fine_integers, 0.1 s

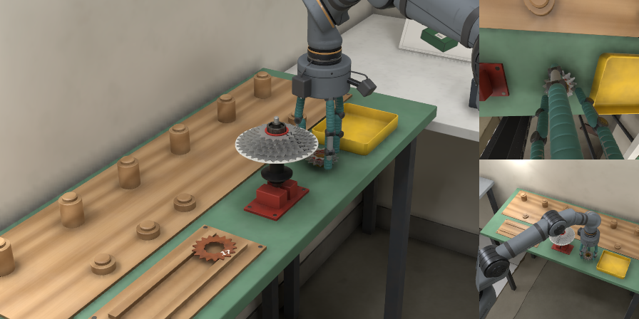R 615 -342 20, 0 0 -100, 71 -70 0, 64. Base. Camera -37 899 775, 50 -72 -48, -83 -55 -3
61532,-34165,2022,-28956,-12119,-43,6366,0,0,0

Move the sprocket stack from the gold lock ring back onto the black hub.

61533,-34165,2322,-28983,-12107,-69,5788,0,-25,1
